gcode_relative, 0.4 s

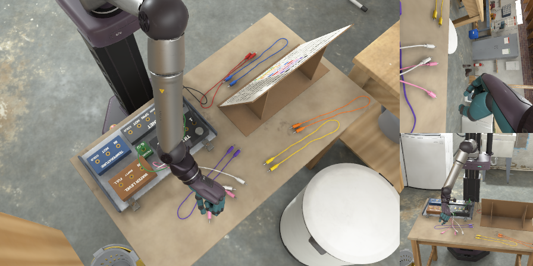R 687 -135 106, 42 -45 -79, 73 68 0, 11, tips 15 28 125, 15 65 126, 6 43 74, -10 40 66, -21 39 60. Base. Camera 845 -233 1149, -33 21 -92, 63 77 -5

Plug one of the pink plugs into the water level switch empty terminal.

G91 G1 X-4.8 Y3.0 Z-36.0 A0.2 B-0.4 C-0.2 S10.9
